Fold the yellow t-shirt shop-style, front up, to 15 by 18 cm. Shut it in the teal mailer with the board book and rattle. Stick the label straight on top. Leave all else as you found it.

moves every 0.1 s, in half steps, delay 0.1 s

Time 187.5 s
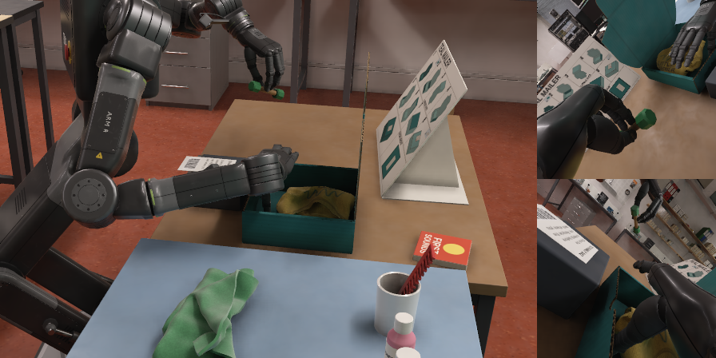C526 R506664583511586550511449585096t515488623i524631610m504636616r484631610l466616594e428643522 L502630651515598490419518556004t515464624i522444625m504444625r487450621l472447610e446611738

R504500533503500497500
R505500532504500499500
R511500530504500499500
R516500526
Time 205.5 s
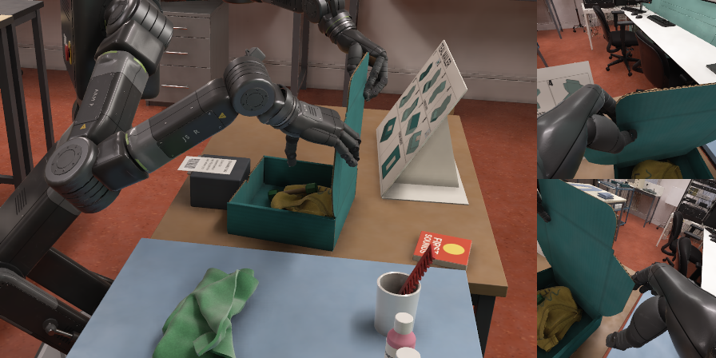C526 R527622526511591540598484509083t515499624i521599626m504595625r488597622l472597606e431621502 L553613589491580440401501516000t515463625i521450625m504448624r487447621l472448610e485576685

R505496483498506501500t500505500m499495500r500496500l500495502
R506498482500506500500t500505500m499495500r500496500l500494502
R506498482499506498500t500505500m500495500r500496500l500495501 Li499506498m500501500
R506498482497508500500t500505500m500495500r500496500l500497500
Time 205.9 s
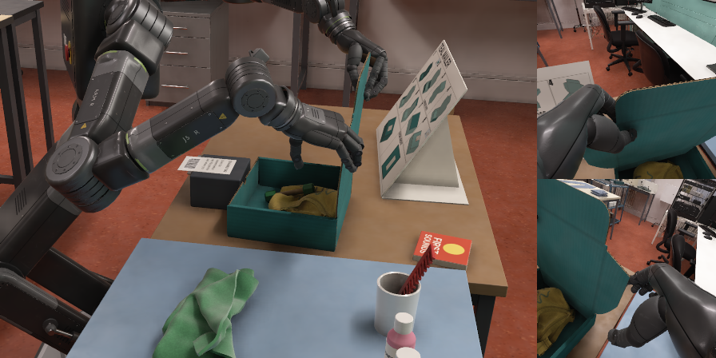C526 R528622523513591539599484505074t515505624i521599626m504589625r488592622l473588610e431621501 L553613589491580440401500516000t516463624i521449626m504448624r487447621l472449609e485576686

R508498481496512498500t500505500m500495500r500496500l499500499e495494497
R509496482496518498500t500504500m500495500r500495500l499502499
R509496485495522497500t500504500m500495500r500495500l499503498
R507498492495524497500t500504500m500495500r500495500l499503498
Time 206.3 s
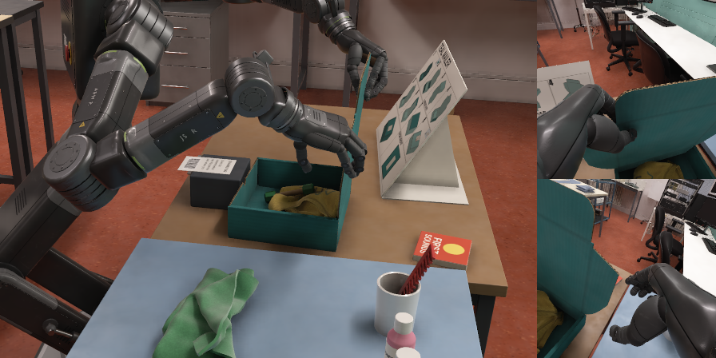C526 R530621518517592535598483495066t515511624i521599626m504583625r488587622l473582611e430620501 L553613589491580440401500515000t516463624i521449626m504448624r487448621l472449609e485576686

R503498500493524495500t500504500m500495500r500495500l499508498
R499498506492522496500t500504500m500495500r500495500 Lm500502499
R499498508493518498500t500503500m500495500r500495500
R498498507496510498500t500503500m500495500r500495500
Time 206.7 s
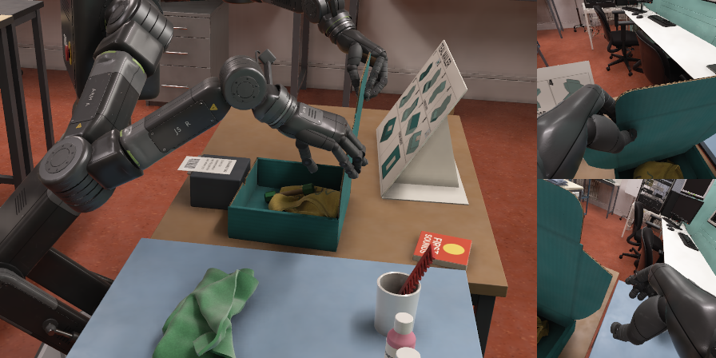C526 R531621517525593527596480480058t515515624i521599626m504577625r488581622l473589609e428621502 L553612589491580440401500515000t516463624i521449626m504448624r487448621l472449609e485576686

R499498506499504498500t500503500m500495500r500495500
R500498503t500503500m500495500r500495500
Rt500503500m500495500r500495500
Rm500495500r500495500
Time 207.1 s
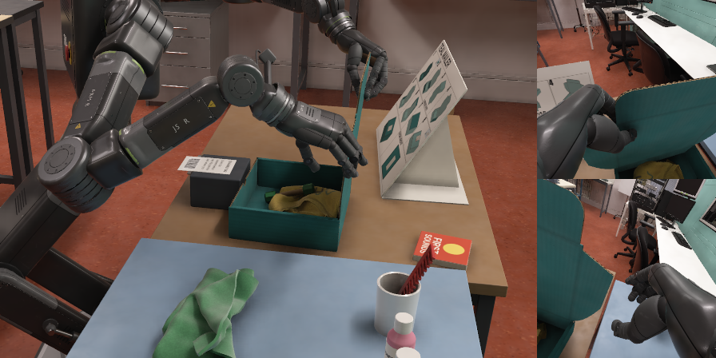C526 R531621518527593526595479477052t515518624i521599626m504571625r488575622l472590609e428622502 L553613589491580440401500515000t516463624i521449626m504448624r487448621l472449609e485576686

Rt500503500m500495500r499495500
Rm500495500r499495500
Rt500503500m500495500r500495500
Rt500503500m500495500r500494500
